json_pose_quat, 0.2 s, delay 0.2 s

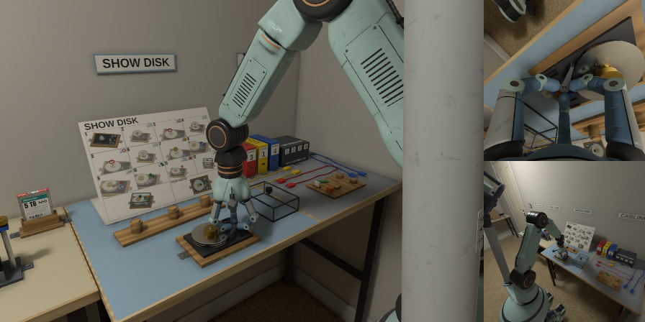R 402 72 36, -2 -6 -100, 89 45 -4, 16, tips 0 -17 132, 14 8 132, -14 8 132. Base. Camera -146 457 464, 75 -56 -35, -60 -80 0
{"arm": {"position": [0.402, 0.072, 0.036], "rotation": [0.006, 0.523, 0.852, -0.029], "gripper": 0.016, "thumb": [0.000, -0.017, 0.132], "index": [0.014, 0.008, 0.132], "middle": [-0.014, 0.008, 0.132]}, "base": [0.000, 0.000, 0.000]}

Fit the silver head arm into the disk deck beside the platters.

{"arm": {"position": [0.403, 0.070, 0.054], "rotation": [0.007, 0.516, 0.856, -0.028], "gripper": 0.026, "thumb": [0.000, -0.023, 0.132], "index": [0.020, 0.012, 0.133], "middle": [-0.020, 0.011, 0.132]}}
